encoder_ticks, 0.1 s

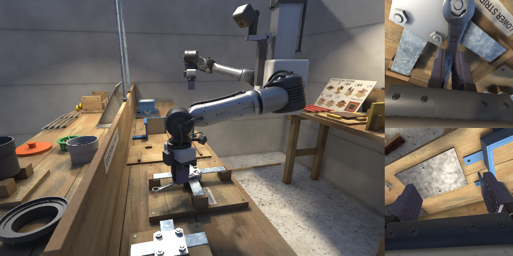R joints 104 29 -86 103 104 -98 75, 482 -83 263, 0 0 -100, 0 100 0, 94. L joints 97 70 -111 64 99 -78 30, 505 649 71, -1 0 -100, -60 80 1, 14. Torso joints 241. Base. Camera 462 1196 394, 1 -96 -29, -100 -1 0
3232,2375,1071,3216,3237,935,2905,94,3155,2847,781,2781,3169,1157,2387,14,241,0,0,2048

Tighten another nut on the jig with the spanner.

3232,2374,1071,3214,3237,936,2904,94,3153,2847,785,2768,3170,1158,2405,0,241,0,0,2048
